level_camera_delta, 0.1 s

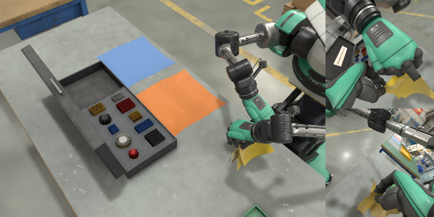R 299 832 620, 2 100 0, 67 -2 -75, 0, tips 14 38 124, 24 50 125, 6 53 126, -10 43 56, -22 42 51. L 227 832 554, 1 100 0, 67 0 -74, 0, tips 15 -34 124, 24 -49 125, 5 -48 124, -10 -43 56, -22 -42 51. Base. Camera 1003, -2 76 65, 100 2 0

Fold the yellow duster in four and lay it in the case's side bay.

R507491479500494501500t505534483i495484492m499482489r500500500l500500500 L509491475499494500500t504464483i494517492m499513492r500500500l501501500 B500500500
